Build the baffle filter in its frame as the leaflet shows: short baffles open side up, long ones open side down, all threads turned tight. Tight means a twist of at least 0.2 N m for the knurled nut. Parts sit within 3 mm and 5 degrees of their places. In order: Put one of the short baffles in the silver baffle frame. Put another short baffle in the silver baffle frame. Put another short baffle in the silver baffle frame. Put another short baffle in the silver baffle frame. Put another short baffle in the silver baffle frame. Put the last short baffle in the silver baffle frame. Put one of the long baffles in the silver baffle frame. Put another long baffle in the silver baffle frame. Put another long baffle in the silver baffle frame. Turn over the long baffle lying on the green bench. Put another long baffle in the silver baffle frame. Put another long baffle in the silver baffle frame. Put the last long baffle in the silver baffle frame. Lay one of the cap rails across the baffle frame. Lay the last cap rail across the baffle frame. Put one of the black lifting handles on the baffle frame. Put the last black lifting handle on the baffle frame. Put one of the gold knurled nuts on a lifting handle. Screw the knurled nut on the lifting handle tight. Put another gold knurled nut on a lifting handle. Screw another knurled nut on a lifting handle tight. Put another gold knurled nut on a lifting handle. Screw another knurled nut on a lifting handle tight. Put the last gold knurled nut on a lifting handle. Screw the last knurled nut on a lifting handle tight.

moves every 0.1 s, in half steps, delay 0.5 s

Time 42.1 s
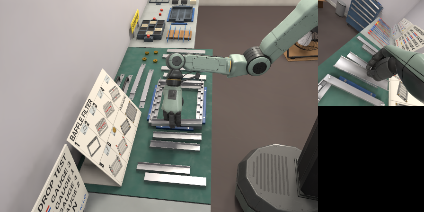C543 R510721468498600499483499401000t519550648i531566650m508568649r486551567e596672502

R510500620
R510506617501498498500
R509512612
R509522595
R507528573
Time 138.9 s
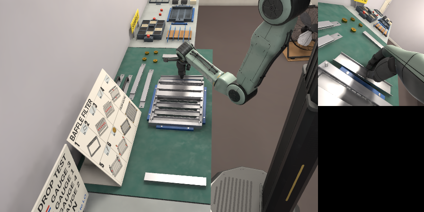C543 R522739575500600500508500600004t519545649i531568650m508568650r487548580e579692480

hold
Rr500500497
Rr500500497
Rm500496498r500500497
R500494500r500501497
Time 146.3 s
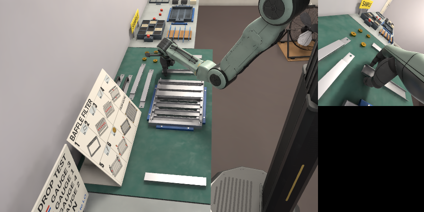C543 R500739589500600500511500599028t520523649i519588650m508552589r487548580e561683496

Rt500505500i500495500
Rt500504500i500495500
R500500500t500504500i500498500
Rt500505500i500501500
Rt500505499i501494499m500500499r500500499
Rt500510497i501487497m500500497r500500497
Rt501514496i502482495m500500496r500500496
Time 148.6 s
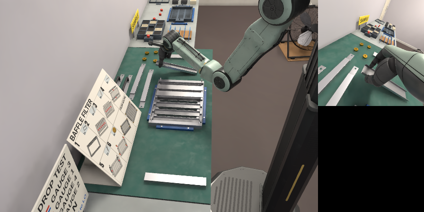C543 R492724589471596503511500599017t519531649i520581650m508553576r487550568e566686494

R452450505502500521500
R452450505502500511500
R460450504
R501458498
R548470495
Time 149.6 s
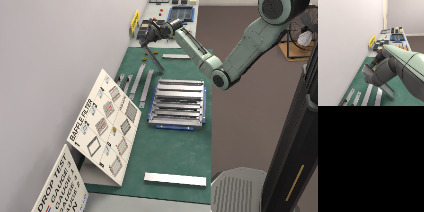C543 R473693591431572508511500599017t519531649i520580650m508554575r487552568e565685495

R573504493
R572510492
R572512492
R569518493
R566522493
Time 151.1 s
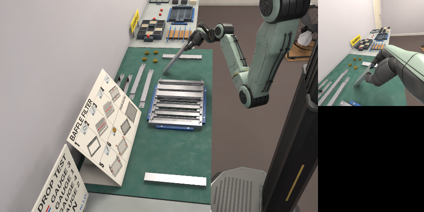C543 R531700585431572508511500599014t520533648i520579650m508554575r487552568e591694473

R530564496499502484500
R524564497499502484500
R518564498499500484500
R513564499499500484500
R508552499498500486500
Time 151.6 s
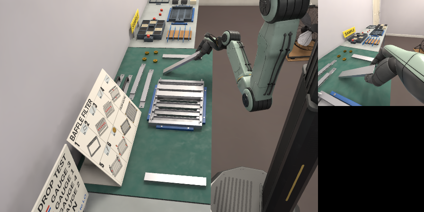C543 R544715584441580506510500599015t520533648i520578650m508554575r487552568e593694468

R504536498498500489500
R503518500500502493500
hold
R500500500
hold
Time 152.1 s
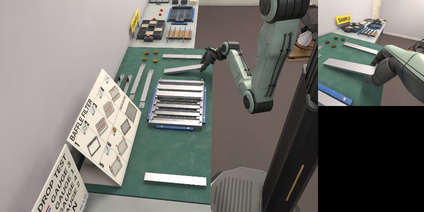C543 R551734583453588505510500599016t520532649i520579650m508554575r487552568e593694466

R500502500t501512497i502489497
Rt500504499i500496499
Rt500501500i500499500
Rt500499500i499500500
R500498500i500500499
R500494500t500499500i500500499
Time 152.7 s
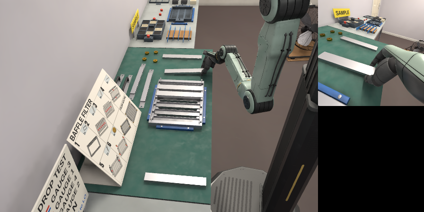C543 R552739583458590505511500599017t520531649i520580650m508554575r487552568e593694466

R500486500t500498500i500502500
R500478500t500496500i499504501
R500474500m500499503r500499503
R500478500t500499500i500502500m500499507r500498506
R500482500r500499506
R500490500m500500507r500499506
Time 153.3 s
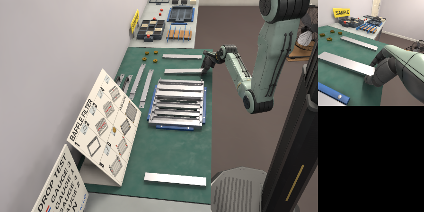C543 R552739583458591505511500599021t520528649i520582649m508554575r487552568e593694466

Rm500500507r500499506
Rm500499506r500498505
hold
Rm499500501
Rt499496500i500506501m499500505
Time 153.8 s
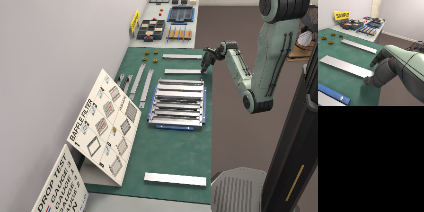C543 R552733583458591505511500599025t520525649i520586650m508553581r487550573e593694466

Rt499485502i502518502m498506526
Rt500472501i505529501m498533552
Rt501472499i508526499m500560551
Rt500477497i505517498m502559531
Rt500487497i506510497m502541508
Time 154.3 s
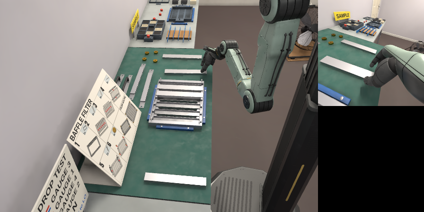C543 R552733583458591505511500599024t520526649i520586650m508552589r487548579e593694466

Rm501519501
Ri502503499
Rm500503500
hold
R496494499500500497500t500508501i500493501m500498499
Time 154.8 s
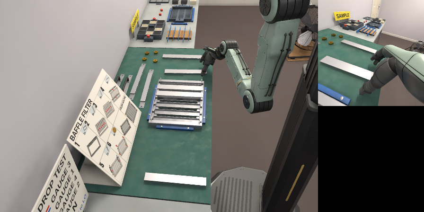C543 R552733583458591505511500599107t520491648i528621650m508613650r487548579e593694466

R484480501500500493500t500511501i500490501m500494500
R466472503498498486500t500513501i500488501m500491500
R447478506496498475500t500511500i500490500m500490500
R433486508496500468500t500511500i500490500m500490500
R427494509497500466500t500511500i500490500m500490500
R430500509496498468500t500511500i500489500m500489500
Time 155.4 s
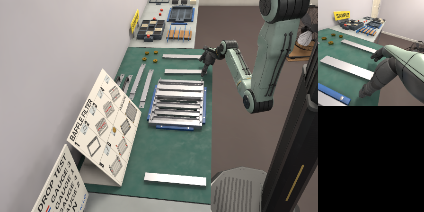C543 R552732583459591505511500599115t520489648i530623649m508625650r487548579e593694467

R439506506495498472500t500511500i500489500m500489500
R455510505498500479500t500510500i500489500m500489500
R469516502499500487500t500509500i500490500m500489500
R483518500499500492500t500507500i500495500m500489500
R494510501t500501500i500495500m500495500
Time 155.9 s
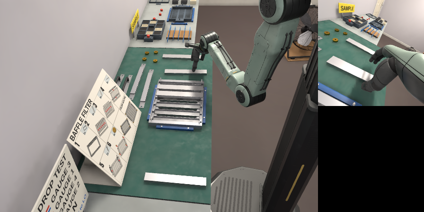C543 R538728585481598502511500599079t520509649i530605650m508610650r487548579e586693478

Rt500502500m500495500
Rt500501500m500499500
Rt500499500
Rt500499500m500499500
Rt500505499i500497499m500497499r500500499
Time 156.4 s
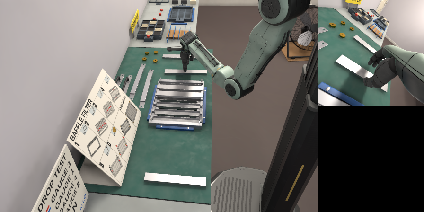C543 R527731586500600500511500599048t520524649i530589650m508592650r487548579e577690486

Rt500501500i501500500m500499500r500500501
Rt500501500m500499500
Ri500502500r500500501
hold
hold
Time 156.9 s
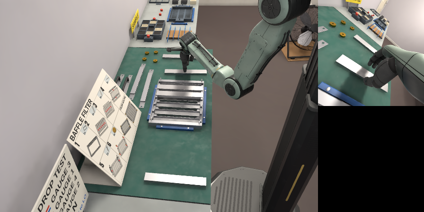C543 R527732586500600500511500599044t520524649i530586650m508588650r487548579e577690486

R502510497502498501500
R503520495
R502524497
R500522500
R500522500
R500520500
R500512500
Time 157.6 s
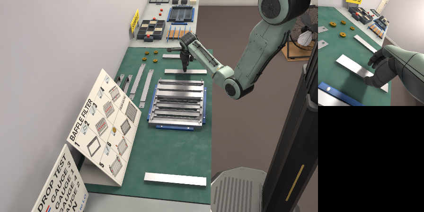C543 R527732586500600500510500599041t520526648i531586650m508586650r487548580e578691486

hold
hold
R500502500
hold
hold
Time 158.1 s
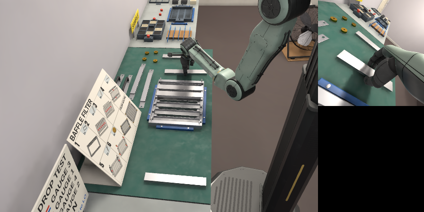C543 R528739585500600500510500600041t520526648i531586650m508586650r487548580e578691485

Rt500501500i500499500m500499500
Rt500505500i500496500m500496500
Rm500496500
Ri500496500m500496500
Rt500504500i500496500m500501500
Rt499500500i500501500m501500500
Rt500507499i500498500m500497499r500500498
Rt501514497i499495499m500493498r500500496
Rt501519495i499491498m499491497
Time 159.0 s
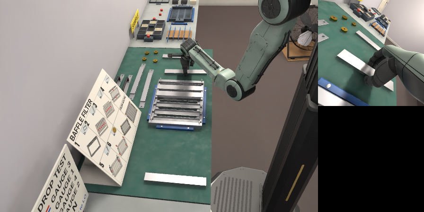C543 R528739585499600500510500600036t520529649i531583650m508583650r487548580e578691485

Rr500500496
Rt501518495i499491497m499490497r500500497
Ri499491498r500500497
R500500500r500501497
R500488500r500501497
R500470497
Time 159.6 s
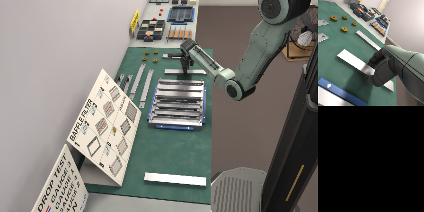C543 R528739585499600500510500600031t520531648i530581650m508581649r487548576e578691485

R496446485m500491497r500501497
R493432468
R488436435
R481448403498502499500r500501498
R476466385
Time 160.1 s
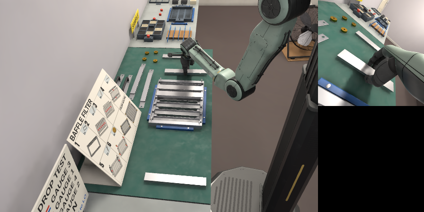C543 R528738585500600500510500600031t520531648i530581650m508581649r487549571e578691484

R475484379498502499500
R475496379
R475500379497502500500
R477506381496502499500
R478512386496502499500
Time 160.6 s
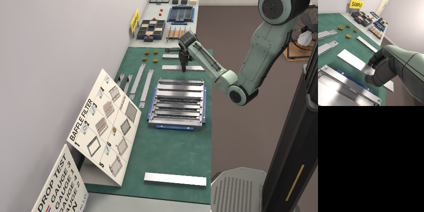C543 R524722568499600501511499599031t520531648i530581650m508581649r487551568e580692478

R479522402
R484532422
R490536451
R496532475
R499520492
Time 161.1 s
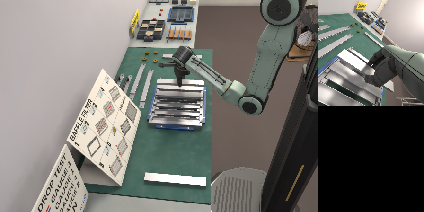C543 R517721535500600501513499599031t520531648i530581650m508581649r487551567e588694466

hold
R500500500500502500500
hold
hold
hold
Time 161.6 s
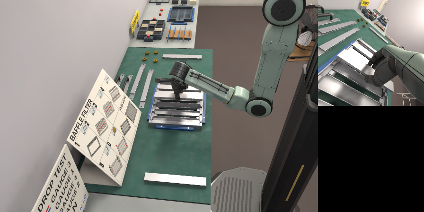C543 R514730520500600500513500599031t520531648i530581650m508581649r487551567e593694463

R502502494515498496500
R503504490529498491500
R501508491519500491500
R497512498505500493500
R494512501
R494508501
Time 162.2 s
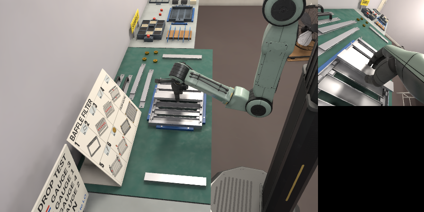C543 R514730520500600500514500599031t520531648i530581650m508581649r487551567e593694463

R497508500499500504500
R501512498501500508500
R506512499501498508500
R504510501501498506500
R503506500500500503500
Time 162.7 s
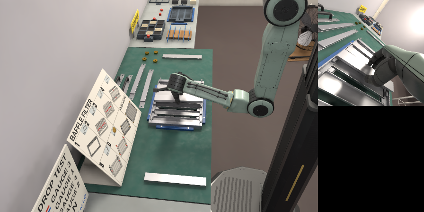C543 R514732519506599514513486598031t520531648i530581650m508581649r487551567e594694463

R501504498
hold
hold
hold
hold
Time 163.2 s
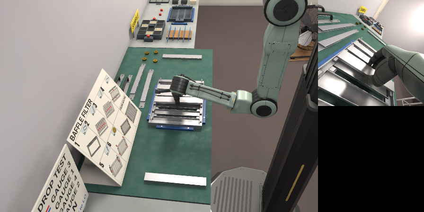C543 R514735519501599514513486598031t520531648i530581650m508581650r487551567e597694462

hold
Rt500509499i500495499m500495499
Rt500499500i500499500m500499500
Ri500501500m500501500
R500500497
R500494497t500500499i500501500m500501500
R500484500t500499500i500501500
R500468510t500497500i500502499m500502499
R503458527r500499502
R506464561497500500500i500502500m500502500r500499506
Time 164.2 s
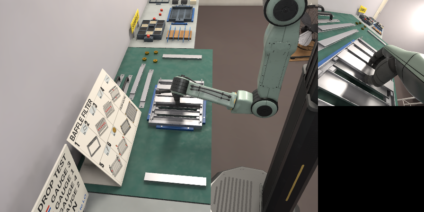C543 R514736519501599514513486598034t520530648i531583650m508583650r487551567e598694462

R509478595496500499500r500498509
R509490615497500500500t500499500r500498508
R510496620497500500500t500499501r500499506
R512498621497502500500
R512498621497502500500r500500502
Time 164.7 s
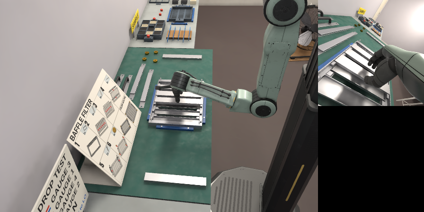C543 R515729522500599514513486598038t520528648i531585649m508585649r487551568e596694462

R512500621
R512500621500500500500
R512500621497500500500
R512498621497500500500
R512498621498502499500
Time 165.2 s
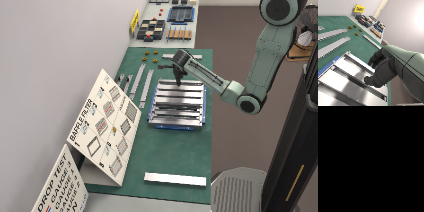C543 R517727552500600509513492599041t520526649i531586650m508586650r487548579e586694468

R512500621498502499500
R511500619499500502500
R511500616499500502500
R509506602499500502500
R507512583499500502500
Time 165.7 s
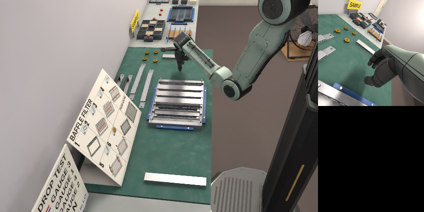C543 R521727585500600504513496599041t520526649i531586650m508586650r487548580e574690487

R505520555
R504524530
R500516510
R499506502
R498502499
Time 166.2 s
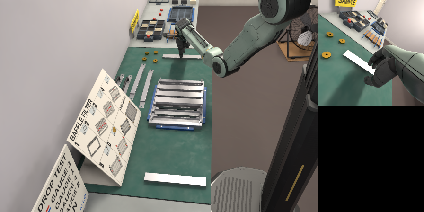C543 R524727617500600500513500599041t520526649i531586650m508586650r487548580e566678512

hold
hold
R500510500498502499500
R500520500
R498524499
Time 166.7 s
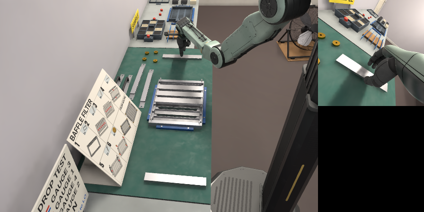C543 R525731626500600500513500599041t520526649i531586650m508586650r487548580e565673518

R498524499
R501522498
R500520500
hold
R500502500
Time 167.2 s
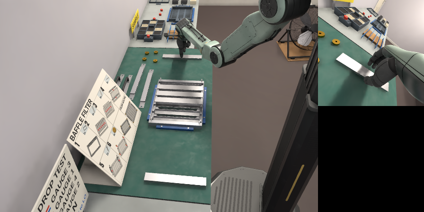C543 R525734625500600499514501599041t520526649i531586650m508586650r487548580e564673519

hold
hold
R500502500
hold
R500504500t500500499
